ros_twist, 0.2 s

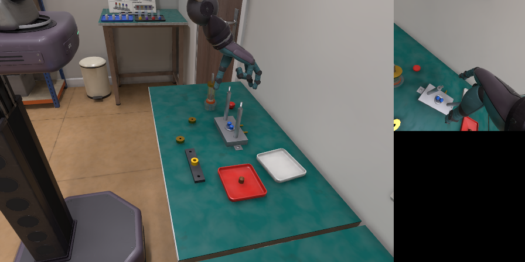R 588 -56 170, 0 -9 -100, 100 0 0, 96, tips 15 -12 123, 23 102 126, 6 106 125, -10 40 66, -21 39 60. Base. Camera 306 -677 485, 21 78 -59, 97 -23 5

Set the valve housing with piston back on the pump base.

twist: {linear: {x: -0.006, y: 0.016, z: 0.008}, angular: {x: 0.06, y: -0.02, z: -0.11}}
gripper: {position: 0.096}
thumb: {thumb_x: 0.000, thumb_y: 0.033, thumb_z: 0.005}
index: {index_x: -0.001, index_y: -0.025, index_z: 0.004}
middle: {middle_x: 0.000, middle_y: -0.021, middle_z: 0.000}
ring: {ring_x: 0.000, ring_y: 0.000, ring_z: 0.000}
little: {little_x: 0.000, little_y: 0.000, little_z: 0.000}
cmd_vel: {linear: {x: 0.000, y: 0.000}, angular: {z: 0.00}}
